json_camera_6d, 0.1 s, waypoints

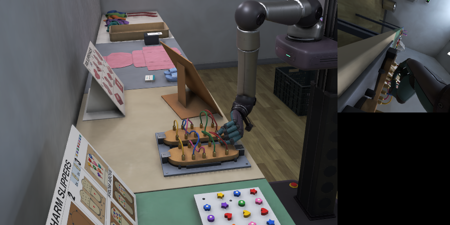R 177 104 1280, -85 50 -17, 37 33 -87, 0, tips 17 35 106, 19 55 109, 6 45 63, -10 42 56, -22 42 51. Base. Camera 689, -4 -91 -42
{"arm": {"position": [0.177, 0.104, 1.280], "rotation": [0.380, 0.801, 0.463, 0.373, 0.326, -0.869], "gripper": 0.000, "thumb": [0.017, 0.035, 0.106], "index": [0.019, 0.055, 0.109], "middle": [0.006, 0.045, 0.063], "ring": [-0.010, 0.042, 0.056], "little": [-0.022, 0.042, 0.051]}, "base": [0.000, 0.000, 0.000]}

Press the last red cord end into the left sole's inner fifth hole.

{"arm": {"position": [0.178, 0.107, 1.282], "rotation": [0.387, 0.798, 0.463, 0.370, 0.325, -0.870], "gripper": 0.000, "thumb": [0.019, 0.052, 0.097], "index": [0.022, 0.039, 0.097], "middle": [0.006, 0.045, 0.063], "ring": [-0.011, 0.043, 0.056], "little": [-0.021, 0.040, 0.052]}, "base": [0.000, 0.000, 0.000]}
